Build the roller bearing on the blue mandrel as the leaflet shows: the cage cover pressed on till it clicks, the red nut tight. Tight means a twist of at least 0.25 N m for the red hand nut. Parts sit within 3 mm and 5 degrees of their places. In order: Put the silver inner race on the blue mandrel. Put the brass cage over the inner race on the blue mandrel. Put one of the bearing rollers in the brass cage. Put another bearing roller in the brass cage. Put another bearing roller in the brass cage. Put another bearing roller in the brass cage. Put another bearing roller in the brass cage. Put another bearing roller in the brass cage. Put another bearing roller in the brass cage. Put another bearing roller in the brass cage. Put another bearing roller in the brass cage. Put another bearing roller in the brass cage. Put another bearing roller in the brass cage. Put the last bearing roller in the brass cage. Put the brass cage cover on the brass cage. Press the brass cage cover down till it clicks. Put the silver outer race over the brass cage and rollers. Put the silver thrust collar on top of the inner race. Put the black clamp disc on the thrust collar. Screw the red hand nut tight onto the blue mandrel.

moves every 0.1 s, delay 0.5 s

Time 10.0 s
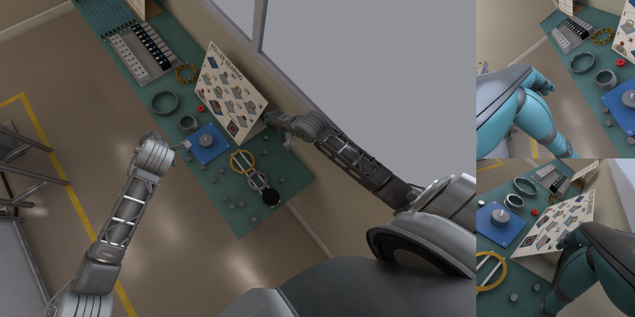C571 R533689343501600500440500580096t515488623i521606624m504606625r487607622e611632260 L436669315500600500560500420096t515512623i521394624m504394625r487393622e419624209 E463572

hold
R499500492 L502503494500503500500
R497501480 L505508485500508500500
R495504462 L508517470500513500500
R493505447 L512523458500516500500
R491505436 L515528449500516500500
R490505431 L516530446500514500500e487500452
R491505432500497500500 L516531446500510500500
R491505432500492500500 L516530446
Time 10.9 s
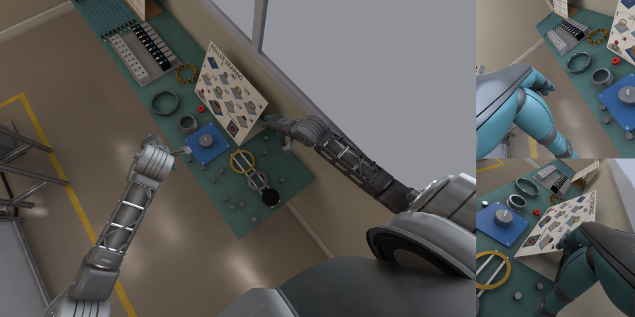C571 R532690335501600500440500580096t515488623i521606624m504606625r487607622e612632254 L437672310500600500552500415096t515512623i521394624m504394625r487393622e417625202 E463572

R492505434500487500500 L517531445
R492505435500484501500 L516530445
R493504446499484501500 L515530446e503498461
R495503460499485500500 L516530446e504496464
